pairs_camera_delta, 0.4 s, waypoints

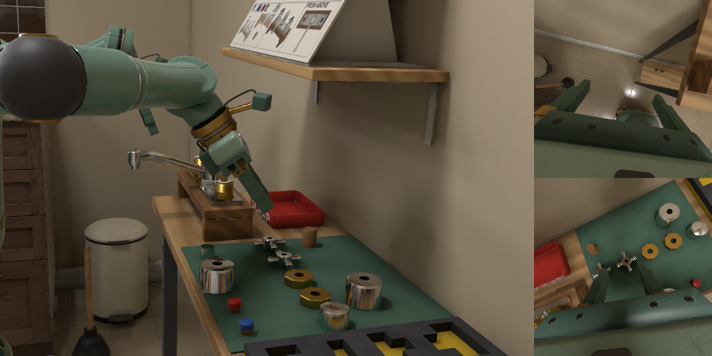R -7 32 948, 53 80 27, 10 26 -96, 51. L -290 -131 1491, 29 90 34, 29 25 -92, 110. Base. Camera 385, 4 -97 -25

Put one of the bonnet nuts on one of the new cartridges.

R: position x=+76 y=+97 z=-107 rotation rx=-0.4 ry=+10.6 rz=+3.2 | L: position x=+0 y=+0 z=+0 rotation rx=+0.1 ry=+0.0 rz=+0.0 | base forward=+0 left=+0 turn_left=+0.0
